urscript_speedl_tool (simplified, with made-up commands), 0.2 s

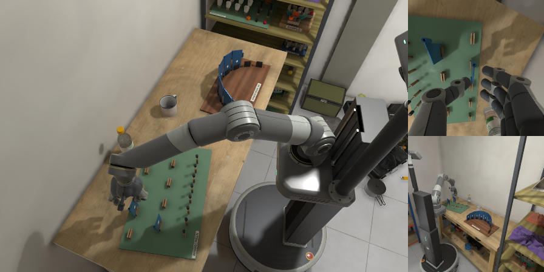R -294 1168 484, -12 99 2, -98 -13 14, 22, tips 0 -24 176, 30 21 178, 0 21 178, -30 21 178. Base. Camera 1338, 0 83 55, 100 0 0

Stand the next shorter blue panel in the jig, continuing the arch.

speedl(in_tool([-0.008, -0.025, 0.129, 0.00, 0.00, 0.00]), a=5)
rq_move(232)
set_thumb([0.000, 0.022, 0.001])
set_index([0.000, -0.026, 0.000])
set_middle([0.000, -0.030, 0.000])
set_ring([0.000, -0.029, 0.000])
set_base([0.000, 0.000, 0.00])
